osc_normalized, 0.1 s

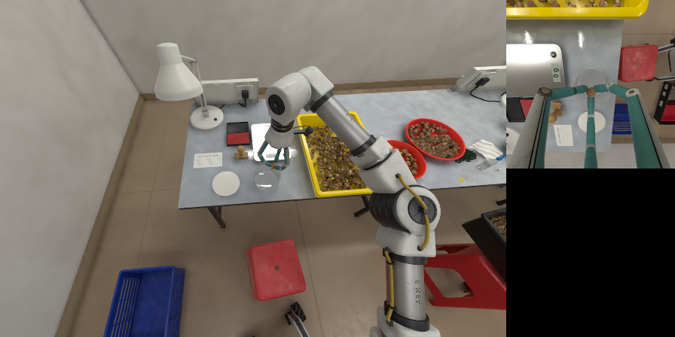R 792 -258 128, 0 0 -100, -61 79 0, 13, tips 0 -13 199, 11 6 199, -11 7 199. Base. Camera 522 -36 693, 44 -22 -87, -45 -89 0

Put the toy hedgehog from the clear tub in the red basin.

[-0.005, -0.023, 0.008, 0.000, 0.000, 0.000, 1.00, 0.000, 0.000, 0.000, 0.000, 0.000, 0.000, 0.000, 0.000, 0.000, 0.000, 0.000, 0.000]
